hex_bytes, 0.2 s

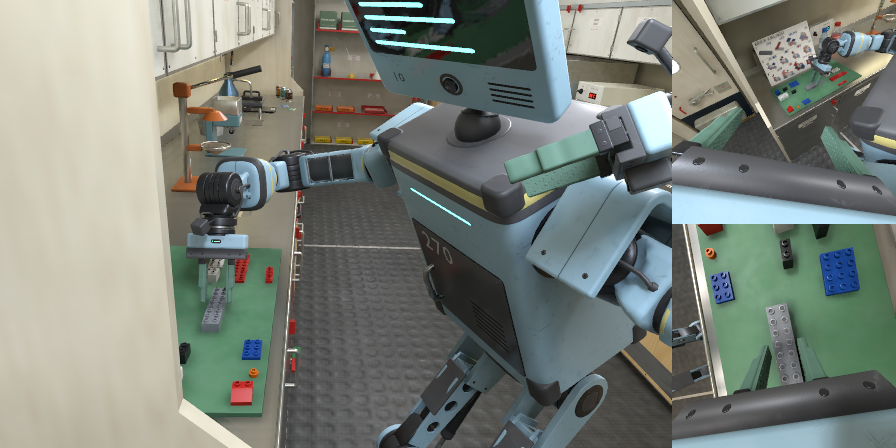R -206 504 809, 2 91 -42, -100 0 -5, 37. L 202 134 463, -81 50 29, 50 36 79, 110. Base. Camera 551, 2 39 92, 100 -5 0

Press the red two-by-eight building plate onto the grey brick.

7227DE6F4800800800A91800800800800800800000800800800
